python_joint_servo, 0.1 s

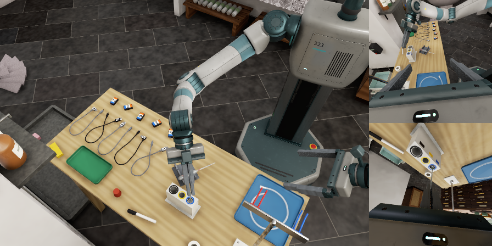R joints 49 41 -27 89 -116 74 170, 790 -317 186, 59 39 -71, -55 83 0, 3. L joints 66 22 -40 91 98 -87 143, 631 -15 311, -9 -79 -61, -99 13 -1, 128. Torso joints 668. Camera 1141 -159 1133, -53 -26 -81, -41 91 -2
right.servo_j([0.862, 0.716, -0.475, 1.559, -2.029, 1.289, 2.962])
right.gripper.move(0.003)
left.servo_j([1.144, 0.384, -0.697, 1.596, 1.708, -1.510, 2.500])
left.gripper.move(0.128)
torso.move(0.668)

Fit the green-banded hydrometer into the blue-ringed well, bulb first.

right.servo_j([0.861, 0.716, -0.475, 1.558, -2.029, 1.287, 2.961])
right.gripper.move(0.024)
